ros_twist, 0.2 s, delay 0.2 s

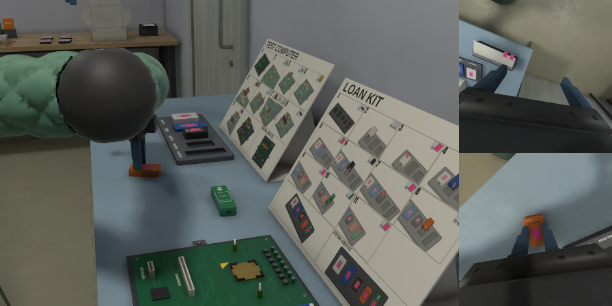R 564 -178 31, 0 0 -100, 47 88 0, 26. L 532 519 358, 0 0 -100, 0 100 0, 110. Camera 323 -1234 466, 38 85 -36, 91 -41 0

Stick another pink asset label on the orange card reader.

right_twist: {linear: {x: 0.034, y: -0.016, z: 0.004}, angular: {x: 0.00, y: 0.00, z: 0.00}}
right_gripper: {position: 0.026}
left_twist: {linear: {x: 0.000, y: 0.000, z: 0.000}, angular: {x: 0.00, y: 0.00, z: 0.00}}
left_gripper: {position: 0.110}
